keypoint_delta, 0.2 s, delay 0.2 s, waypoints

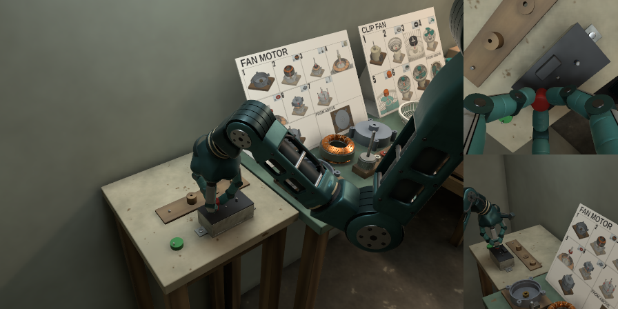R -39 528 585, -6 99 9, 76 10 -64, 14, tips 0 -15 151, 13 8 152, -13 7 152. Base. Camera 606, 0 57 82, 100 1 0

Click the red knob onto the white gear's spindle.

R500499500493499506507501495t500496499i503502500m497502500 B500500500
